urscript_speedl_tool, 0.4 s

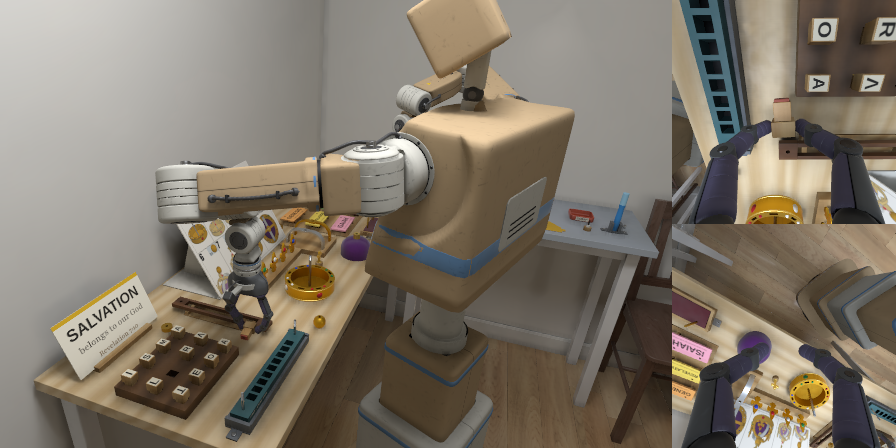R 214 506 1265, 0 100 0, 16 0 -99, 34, tips 0 -26 146, 0 25 147. L -170 654 840, 0 100 0, -95 0 30, 23, tips 0 20 146, 0 -20 146. Base. Camera 725, 2 42 91, 100 -4 0

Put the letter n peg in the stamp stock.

speedl(in_tool([0.000, -0.001, 0.000, 0.00, 0.00, 0.00]), a=5) # right
rq_move(187) # right
set_thumb([0.000, 0.000, 0.000]) # right
set_index([0.000, 0.000, 0.000]) # right
speedl(in_tool([-0.029, 0.146, -0.008, -0.01, -0.29, 0.08]), a=5) # left
rq_move(238) # left
set_thumb([0.000, 0.000, 0.000]) # left
set_index([0.000, 0.000, 0.000]) # left
set_base([0.000, 0.000, 0.000])
